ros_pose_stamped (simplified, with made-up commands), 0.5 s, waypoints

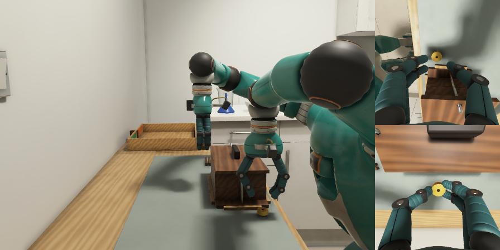R 485 -67 973, 0 0 -100, -5 100 0, 16, tips 0 -17 145, 12 17 146, -12 16 146. L 347 139 901, 0 0 -100, 100 1 0, 36, tips 0 27 145, 12 -26 147, -12 -27 146. Base. Camera 512 904 1197, 2 -99 -17, -100 -1 -2
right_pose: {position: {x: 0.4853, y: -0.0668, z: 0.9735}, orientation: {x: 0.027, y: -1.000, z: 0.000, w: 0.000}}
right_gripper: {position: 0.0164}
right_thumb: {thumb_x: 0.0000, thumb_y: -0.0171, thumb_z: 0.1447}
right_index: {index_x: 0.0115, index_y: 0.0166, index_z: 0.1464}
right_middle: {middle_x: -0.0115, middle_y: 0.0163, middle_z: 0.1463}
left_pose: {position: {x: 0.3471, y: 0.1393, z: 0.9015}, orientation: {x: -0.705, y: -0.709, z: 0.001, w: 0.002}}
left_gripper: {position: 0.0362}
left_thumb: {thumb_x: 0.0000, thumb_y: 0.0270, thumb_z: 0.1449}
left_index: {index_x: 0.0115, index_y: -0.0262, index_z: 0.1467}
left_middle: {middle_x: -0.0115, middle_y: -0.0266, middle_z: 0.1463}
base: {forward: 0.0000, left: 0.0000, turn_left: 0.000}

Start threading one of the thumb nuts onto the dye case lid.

right_pose: {position: {x: 0.4475, y: -0.1068, z: 1.0196}, orientation: {x: 0.465, y: -0.885, z: 0.000, w: 0.003}}
right_gripper: {position: 0.0016}
right_thumb: {thumb_x: 0.0000, thumb_y: 0.0015, thumb_z: 0.1363}
right_index: {index_x: 0.0115, index_y: 0.0016, index_z: 0.1404}
right_middle: {middle_x: -0.0115, middle_y: 0.0008, middle_z: 0.1403}
left_pose: {position: {x: 0.3472, y: 0.1391, z: 0.9018}, orientation: {x: -0.705, y: -0.709, z: 0.001, w: 0.002}}
left_gripper: {position: 0.0364}
left_thumb: {thumb_x: 0.0000, thumb_y: 0.0279, thumb_z: 0.1449}
left_index: {index_x: 0.0115, index_y: -0.0263, index_z: 0.1466}
left_middle: {middle_x: -0.0115, middle_y: -0.0267, middle_z: 0.1463}
